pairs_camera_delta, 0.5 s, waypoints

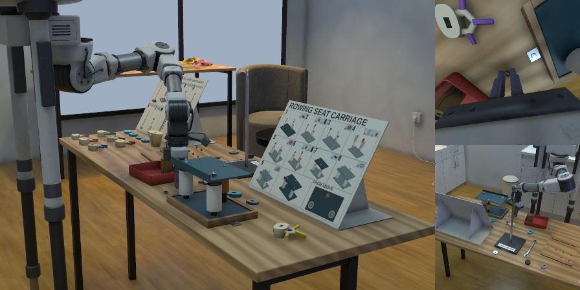R -119 118 1775, 0 97 22, 18 22 -96, 12. Base. Camera 539, 0 -97 -23

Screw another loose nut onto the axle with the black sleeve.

position x=+6 y=-100 z=-28 rotation rx=+0.5 ry=-1.1 rz=-0.4 grip=-6 | base forward=+0 left=+0 turn_left=+0.0
